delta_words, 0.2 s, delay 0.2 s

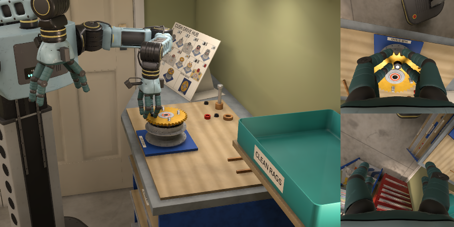R -277 414 1046, 0 100 0, 72 0 69, 112, tips 19 -66 131, 19 66 131, -19 66 131, -19 -66 131. L -76 648 1440, -6 100 -2, -38 -1 93, 17, tips 19 17 131, 19 -16 130, -19 -18 131, -19 18 131. Base. Camera 785, 0 41 91, 100 0 0

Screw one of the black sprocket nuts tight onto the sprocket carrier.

R right 0 tipaway 0 L right 15 up 1 near 11 ccw 59 open 7t500503500i500497500m500497500r500502500 B500500500
